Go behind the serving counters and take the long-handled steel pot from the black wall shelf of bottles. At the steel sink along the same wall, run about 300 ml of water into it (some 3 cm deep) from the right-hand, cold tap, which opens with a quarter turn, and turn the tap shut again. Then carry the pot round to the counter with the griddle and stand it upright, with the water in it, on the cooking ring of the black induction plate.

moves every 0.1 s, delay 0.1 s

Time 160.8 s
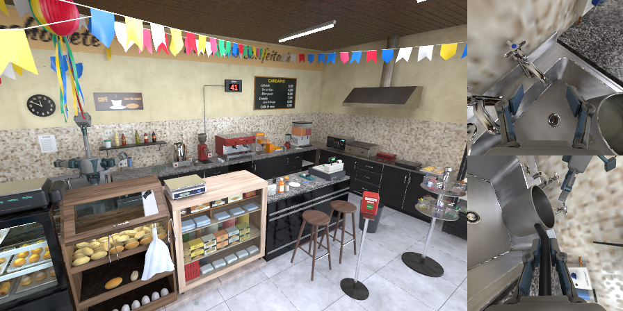C516 R000775999425533557499412548017e101715999 L000773999515572568595508471077e000726968

R547471498501506503500e540484493 L533505473490500507500
R549474500501506504500e542486491 L533504474489499507500
R549476501501507504500e542488489 L533505474489499507500
R550476502501507503500e543490485 L533504475490500507500
R550478502501507503500e543492482 L532506474490500507500
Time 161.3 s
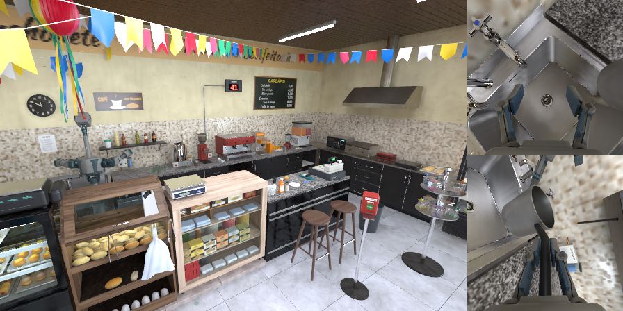C516 R016762999432532565505412548017e122703999 L000777999505584554595513471077e000724970

R549476502502507503500e543492479 L530504475490500506500
R546478501502507503500e540494478 L527503478491500505500
R539482501501505503500e535497478 L523504482493500505500
R529484501502504503500e527499482 L517501487495500504500
R518488501502503503500e516502489 L511500491496500502500
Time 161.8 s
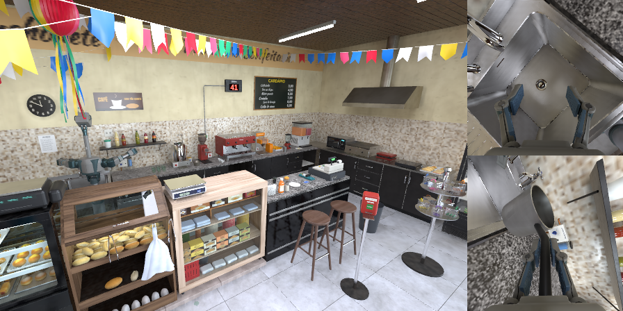C516 R041753999440533573510413548017e144696999 L000780999496591540593518468077e000724976

R508493500e508504495
Re502504499
hold
hold
hold
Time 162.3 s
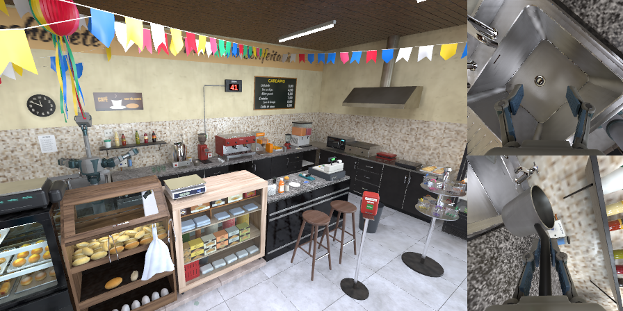C516 R046751999442532575512412547017e148696999 L000781999494593537593519468077e000724978

R500496498502500503500
R499495499
L500498498
hold
hold
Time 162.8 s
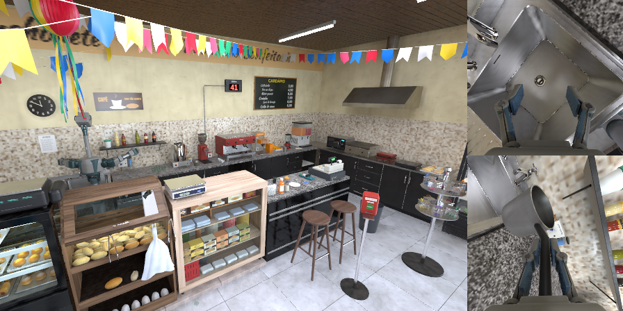C516 R045750999441531575513412546017e148696999 L000781999494593537593519468077e000724978

hold
B499498497
B494489486
B487476470
B480463455
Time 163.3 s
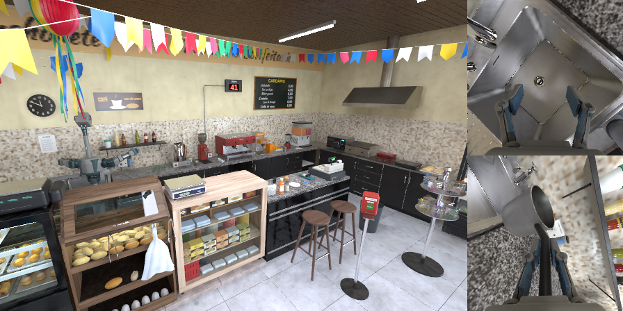C516 R049751999444531576513412546017e157696999 L000782999496593537592518465077e000724982

B475455444
B473452440
B474456444
B479465455
B486478469
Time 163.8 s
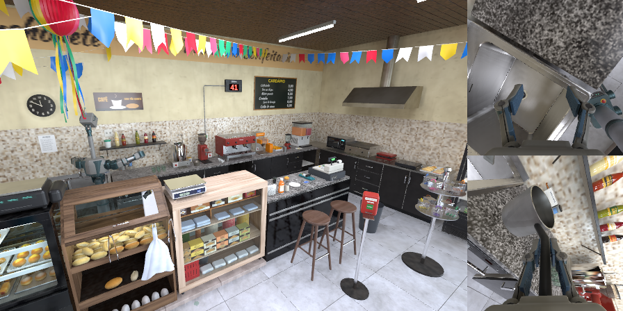C516 R098751999458530586523412542017e189697970 L017780999501593538584520449077e000723993

B495492486
B503499493
B509496490
B516489484
B522482477
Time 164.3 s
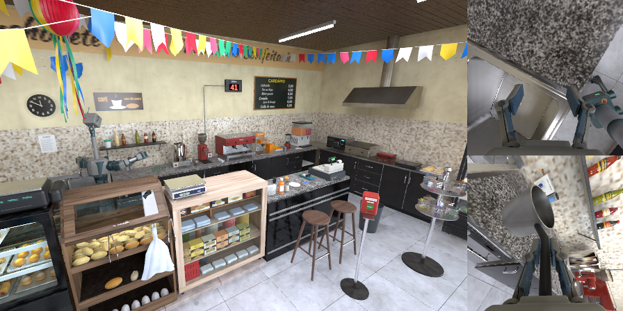C516 R109750999464531588524412541017e194695964 L029781999505593537580519443077e000724996

B528476470
B533471464
B539469458
B543467452
B546466448
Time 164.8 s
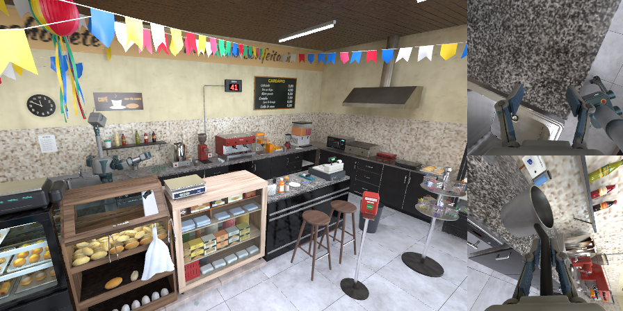C516 R139750999475531592530412538017e218697956 L064781999509593536573519434077e000724999

B549464445
B552461441
B554458438
B555456437
B556454436
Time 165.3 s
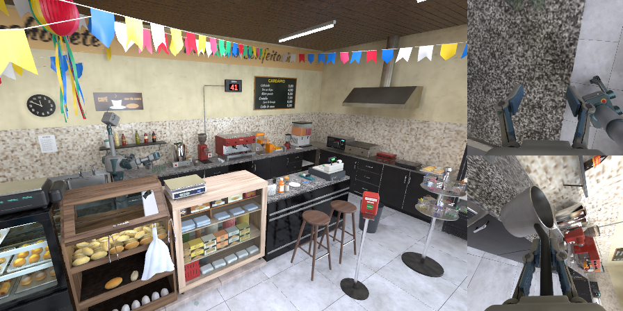C516 R189750999495531595537412531017e248696948 L122781999517593533557518420077e036724999

B557453435
B556455436
B555457438
B553458440
B550460443
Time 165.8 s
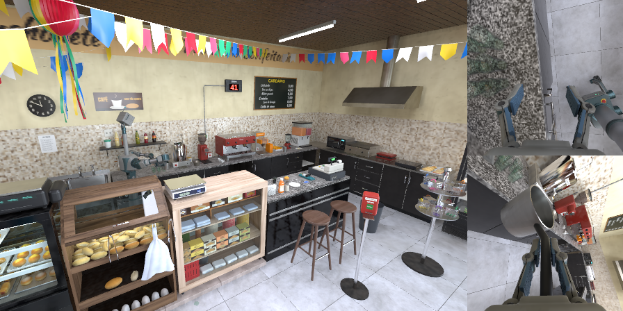C516 R249751999518531593543412521017e282696928 L194781999524593529536519409077e102723999

B547463446
B543466451
B540469455
B535473461
B530478466
